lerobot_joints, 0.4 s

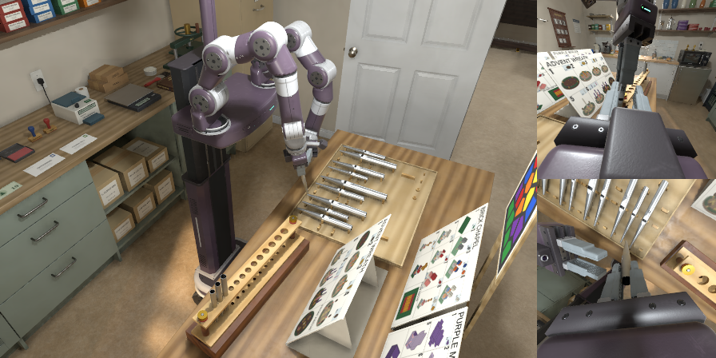R joints -6 22 33 114 66 21 84, 356 -84 275, 0 32 -95, 62 -74 -25, 17. L joints -2 51 72 70 -73 -99 -21, 335 -31 268, 29 -95 9, -95 -30 -13, 28. Torso joints 974. Base. Camera 810 -1109 1147, -38 67 -63, 87 49 0
{"right_j1.pos": -6.3, "right_j2.pos": 22.2, "right_j3.pos": 33.0, "right_j4.pos": 113.9, "right_j5.pos": 66.1, "right_j6.pos": 20.6, "right_j7.pos": 83.7, "right_grip.pos": 18, "left_j1.pos": -1.9, "left_j2.pos": 51.3, "left_j3.pos": 71.6, "left_j4.pos": 70.4, "left_j5.pos": -73.1, "left_j6.pos": -99.1, "left_j7.pos": -20.6, "left_grip.pos": 30, "t1.pos": 973.9, "forward.pos": 0.0, "left.pos": 0.0, "turn_left.pos": 0.0}

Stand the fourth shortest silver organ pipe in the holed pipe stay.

{"right_j1.pos": 2.4, "right_j2.pos": 21.6, "right_j3.pos": 20.1, "right_j4.pos": 121.5, "right_j5.pos": 42.1, "right_j6.pos": 24.5, "right_j7.pos": 92.9, "right_grip.pos": 9, "left_j1.pos": 8.6, "left_j2.pos": 50.2, "left_j3.pos": 71.6, "left_j4.pos": 74.9, "left_j5.pos": -69.7, "left_j6.pos": -90.4, "left_j7.pos": -15.8, "left_grip.pos": 30, "t1.pos": 973.9, "forward.pos": 0.0, "left.pos": 0.0, "turn_left.pos": 0.0}
